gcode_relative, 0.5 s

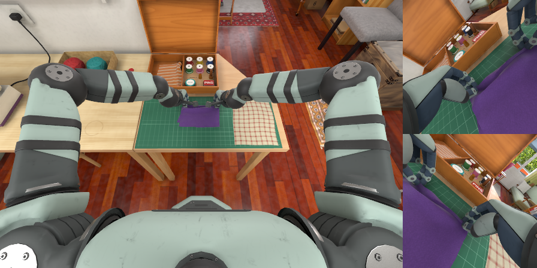R 583 -67 765, 1 21 -98, 100 1 2, 0, tips 13 36 102, 19 45 105, 5 46 104, -8 34 53. L 588 71 764, 1 -16 -99, -100 0 -1, 0, tips 13 -36 102, 20 -46 104, 5 -45 102, -9 -34 53. Base. Head 0 62. Camera 120 0 1367, 46 0 -89, 0 -100 0

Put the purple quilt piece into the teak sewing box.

T1 G91 G1 X-1.4 Y-0.1 Z-0.6
T1 M100 (thumb) -1.1 -14.9 7.4
T1 M100 (index) 1.8 6.3 3.4
T1 M100 (middle) 0.4 5.5 4.0
T1 M100 (ring) 0.0 1.0 -2.6
T2 G91 G1 X-0.9 Y0.1 Z0.1 A0.0 B0.0 C0.0 S0.2
T2 M100 (thumb) -1.9 17.1 7.7
T2 M100 (index) 1.6 -6.8 4.3
T2 M100 (middle) 0.4 -6.4 4.1
T2 M100 (ring) 0.0 -1.0 -3.3
